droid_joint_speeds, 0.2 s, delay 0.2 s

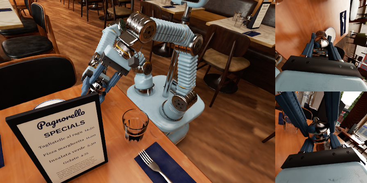R joints -12 27 26 93 111 19 2, 589 155 95, 52 85 1, 68 -43 60, 51. L joints 96 -29 90 73 16 66 -121, 556 149 129, 64 -7 -77, 67 -43 60, 48. Torso joints 159. Camera 726 535 454, -50 -57 -65, -79 60 8

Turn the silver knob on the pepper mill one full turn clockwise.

[0.00, 0.00, 0.00, 0.00, 0.00, 0.00, 0.00, 0.57, 0.13, 0.22, 0.44, -0.03, -0.39, 0.00, -1.43, 0.60, 0.000]
